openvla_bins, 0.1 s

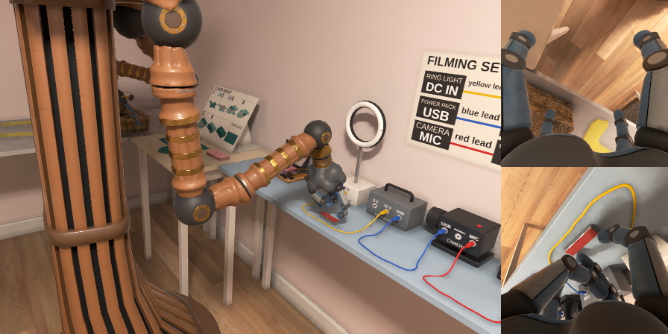R 264 136 1251, 24 83 51, 81 -46 37, 0, tips 0 33 117, 45 0 179, 0 -6 152, -44 0 179. L -672 -211 1860, -5 93 35, 44 34 -83, 195, tips 0 110 179, 110 0 179, 0 -110 179, -110 0 179. Camera 599, 5 -93 -35

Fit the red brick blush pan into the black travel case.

127 131 129 128 128 128 1 128 128 128 128 128 128 128 128 128 128 128 128 128 128 128 128 128 128 255 128 128 128 128 128 128 128 128 128 128 128 128
